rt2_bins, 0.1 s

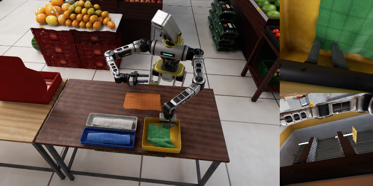R 403 -78 258, -23 97 9, -97 -23 0, 49. L 589 137 20, -1 0 -100, 23 -97 -1, 27. Base. Camera 1373 213 1159, -65 -23 -72, -34 94 0

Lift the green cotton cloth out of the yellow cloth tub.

0 128 128 128 128 128 128 142 128 128 127 128 128 128 192 128 128 128
